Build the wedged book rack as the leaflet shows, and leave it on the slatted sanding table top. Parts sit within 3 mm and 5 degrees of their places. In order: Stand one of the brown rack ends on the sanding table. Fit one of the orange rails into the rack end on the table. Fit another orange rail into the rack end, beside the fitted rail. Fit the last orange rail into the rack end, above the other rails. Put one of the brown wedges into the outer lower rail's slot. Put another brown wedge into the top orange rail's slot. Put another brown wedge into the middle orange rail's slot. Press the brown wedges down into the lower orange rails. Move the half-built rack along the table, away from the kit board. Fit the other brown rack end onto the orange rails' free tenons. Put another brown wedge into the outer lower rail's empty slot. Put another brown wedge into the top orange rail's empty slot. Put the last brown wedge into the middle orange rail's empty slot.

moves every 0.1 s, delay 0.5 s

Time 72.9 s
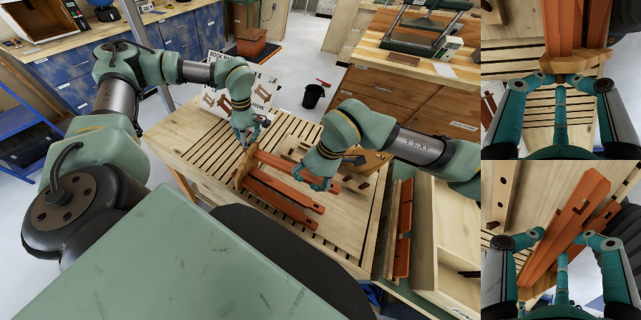C554 R554612318504600505442507419041t500465647i520516645m480516644e609555274 L505613357513598487487489401015t500516646i515490646m489493644e428545355

L513469496509499513500m496498501e536468507
L525475496512499516500
L540484502513499517500
L553491509513499517500
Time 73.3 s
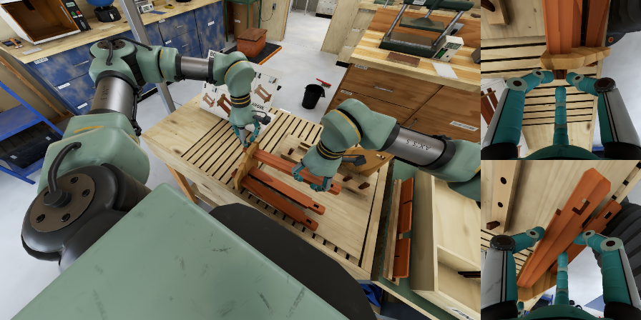C554 R554612318504600505442507419041t500465647i520516645m480516644e609555274 L505609357512598488487489401021t500518646i519489647m487492645e428544355

L561499516513498516500m499500501
L564505519512498516500
L563514518513499515500
L561523516513499515500
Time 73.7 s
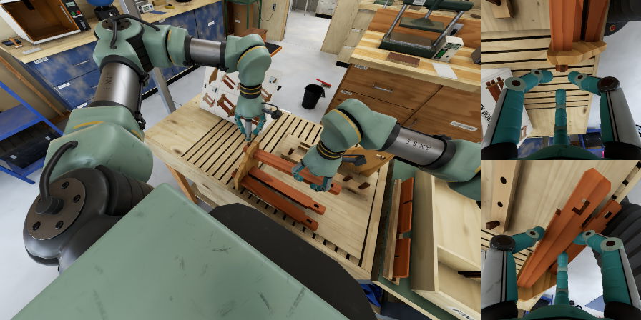C554 R554612318504600505442507419041t500465647i520516645m480515644e610555274 L509600357499600497489497401027t500521646i519489647m482490646e437535356

L556534512513499515500
L552542509513499514500
L545548505511500513500
L538550501509500510500
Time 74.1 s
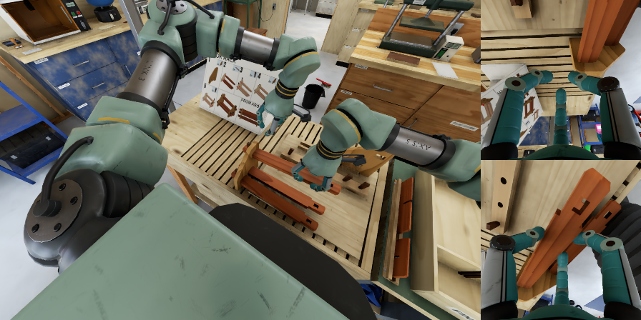C554 R554612318504600505442506419041t500465647i520516645m480515644e609555274 L526600363480598510490509401028t500521646i519489647m481489647e465527357

L528545497506500506500
L518537495
L509522495
L503511497501500500500
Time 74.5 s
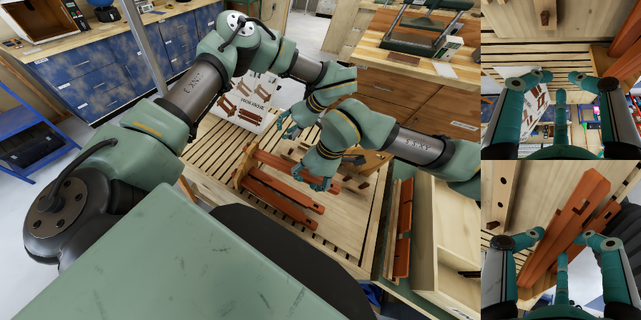C554 R554612318504600505442507419041t500465647i520516645m480515644e609555275 L544611368464590523489520403028t500521646i519489647m481489647e495532350

hold
hold
hold
hold
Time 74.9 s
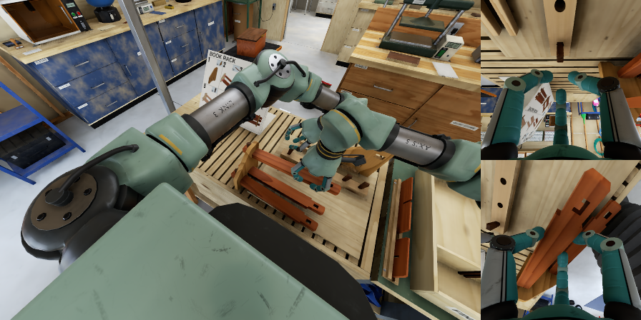C554 R553612318504600505442507419041t500465647i520516645m480515644e608555275 L553625368457586528488525404028t500521646i519489647m481489647e513545341

hold
L498498499
L497498499
hold
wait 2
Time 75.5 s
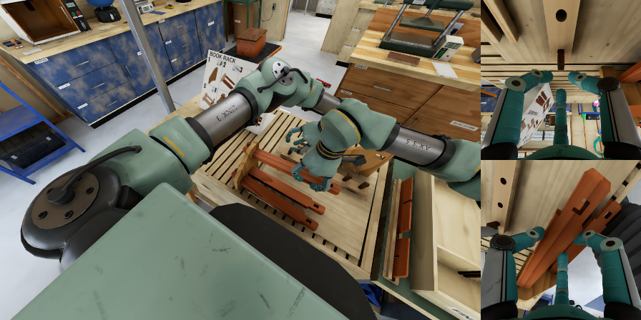C554 R554612318504600505442507419041t500465647i520516645m480515644e609555275 L554627368457586529488526404028t500521646i519489647m481489647e515548339

L499507499500501500500
L499515499500502500500
L499520499
Ri498489497m500493499 L499520499500502500500
L499513499
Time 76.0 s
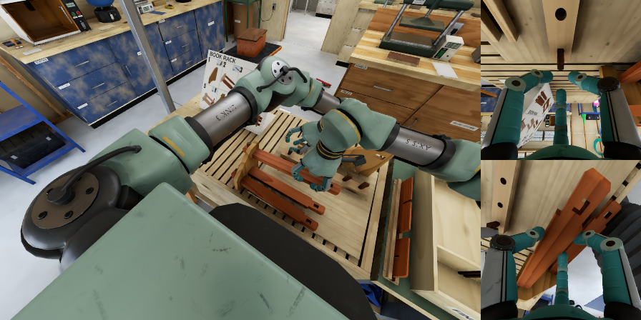C554 R554612318504600505442507419041t500465647i520516645m480515644e609555275 L554627368457586529488526404028t500521646i519489647m481489647e515547340

hold
L498501498
Lt500497500i496502500m504502500
Lt500496501i496503500m505503500
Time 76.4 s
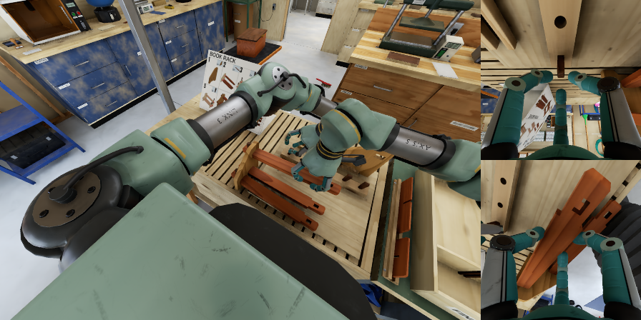C554 R554612318504600505442507419041t500465647i520516645m480515644e609555275 L554632368457586529486526404028t500521646i519489647m481489647e515550339

Li496503500m505503500
Lt500495500i495503500m505503500
Lt500495500i495502500
Lt500497499i497501499m504502499
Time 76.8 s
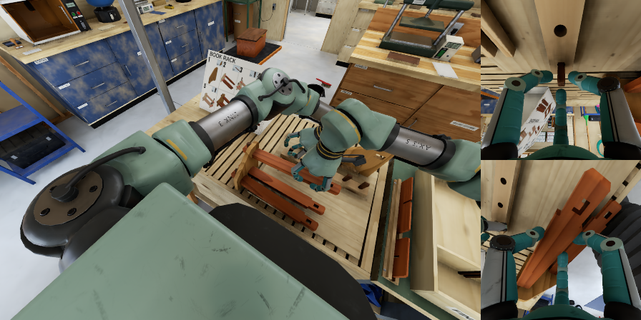C554 R554612318504600506442507419041t500465647i520515644m480515644e609555275 L554634368458586530485526404027t500521646i519489647m481490647e516553339

Lt500496498i496503497m505503497
Lt500496498i496503497m505503497
L499497499
L499491499i497503499
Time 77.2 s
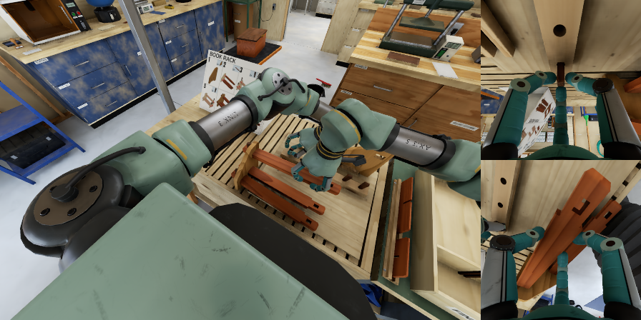C554 R554612318504600506442507419041t500465647i520515644m480515644e609555275 L554634368458586530485526404015t500516647i514492647m487493647e516553339

L499482499m502501500
L498475498
L498472499
L498472499e498487502
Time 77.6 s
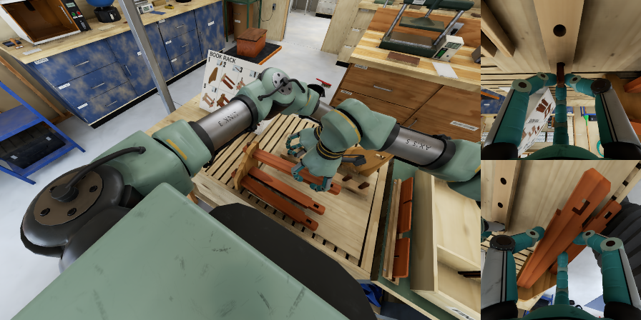C554 R554612318504600506442507419041t500465647i520515644m480515644e609555275 L554634368458586529485526404009t500513646i512493646m492495645e516553339

L498475499
L499482499
hold
hold
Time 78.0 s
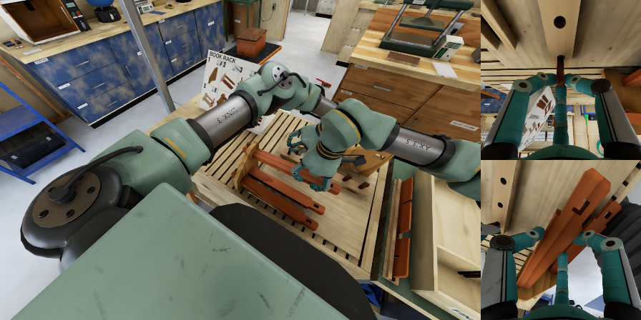C554 R554612318504600506442507419041t500465647i520515644m480515644e609555275 L554629368458586530485526404008t500513646i512493646m492496646e515550339

L499497498
hold
hold
Li497504498m502501498
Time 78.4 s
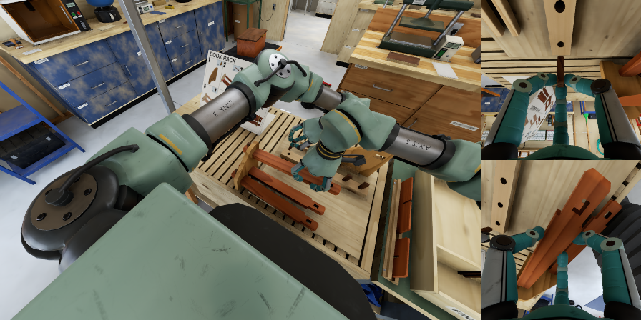C554 R554612318504600506442507419041t500465647i520515644m480515644e609555275 L554623368458586530485526404008t500513646i512493646m492496646e514545341

L497497500501498499500
L496493501501494496500
L493487503502489493500
L490482505502484490500m501500500
L488479506503481488500
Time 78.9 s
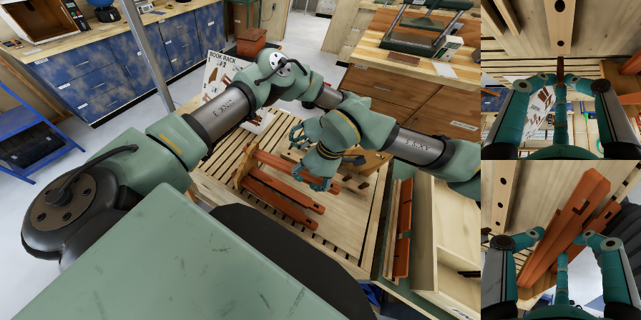C554 R554612318504600506442507419041t500465647i520515644m480515644e609555275 L554622368458586530485526404008t500513646i512493646m492496646e514544340

L487477507503479487500
L487476506503479487500
L487477505502478487500
L486478503501478488500
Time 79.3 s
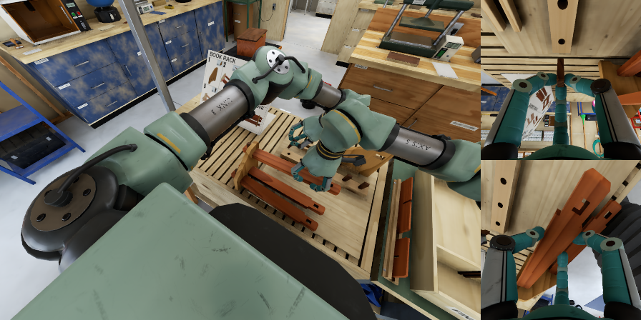C554 R554612318504600506442507419041t500465647i520515644m480515644e608555275 L553621369459587528491527404008t500513646i512493646m493496644e512543342

L486480501499477488500
L486482499497477489500
L486484497495477489500
L486485495494478490500
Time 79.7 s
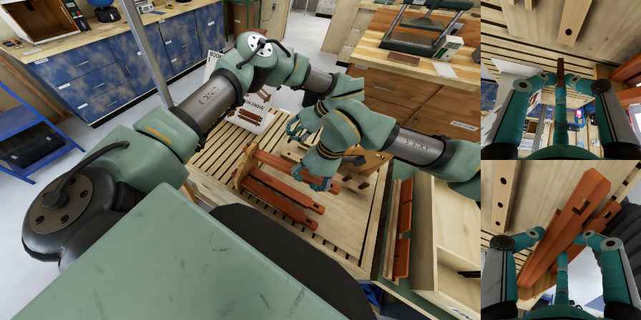C554 R554612318504600506442507419041t500465647i520515644m480515644e609555275 L550614371466591523516530406008t500513646i512493646m493496645e503538347

L486485495494478490500
L486486494494477490500
L486486495494477490500
L486486494494477490500
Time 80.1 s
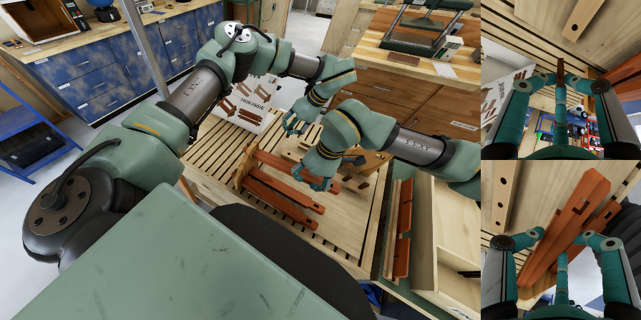C554 R554612318504600506442507419041t500465647i520515644m480515644e609555275 L546608372473595515543526413008t500513646i512493646m493496645e493536352

L486486494494478490500e468510508
L486486494494477490500e468514508
L486486494493477490500e465513506
L486485495493477489500e465511505
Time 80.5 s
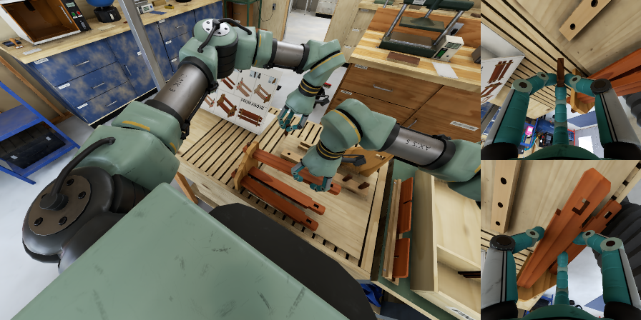C554 R554612318504600506442507419041t500465647i520515644m480515644e609555275 L542604370482598503565514426008t500513646i512493646m493496645e483535355

L486486495494478489500e467510504
L486486494494478490500e467512503
L486485494494478490500
L485487493493477491500
